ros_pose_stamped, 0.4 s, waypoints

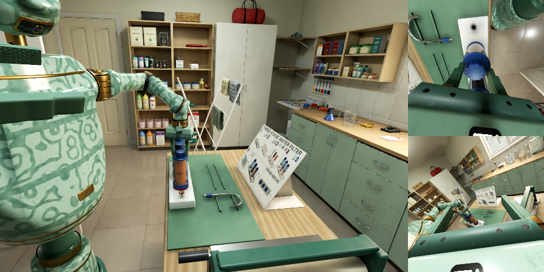R 358 -246 588, 45 89 -7, 82 -44 -36, 110. L 302 386 223, -1 1 -100, -100 -4 1, 52. Base. Camera 578 -452 608, -19 93 -33, 98 21 2
right_pose: {position: {x: 0.3577, y: -0.2463, z: 0.5883}, orientation: {x: -0.684, y: -0.261, z: -0.505, w: 0.458}}
right_gripper: {position: 0.1100}
left_pose: {position: {x: 0.3015, y: 0.3858, z: 0.2233}, orientation: {x: -0.722, y: 0.692, z: 0.008, w: 0.001}}
left_gripper: {position: 0.0517}
base: {forward: 0.0000, left: 0.0000, turn_left: 0.000}

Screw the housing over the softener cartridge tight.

right_pose: {position: {x: 0.3576, y: -0.2465, z: 0.5881}, orientation: {x: -0.683, y: -0.261, z: -0.505, w: 0.458}}
left_pose: {position: {x: 0.3016, y: 0.3856, z: 0.2232}, orientation: {x: -0.464, y: 0.886, z: 0.010, w: -0.002}}
left_gripper: {position: 0.0337}
base: {forward: 0.0001, left: -0.0006, turn_left: -0.001}
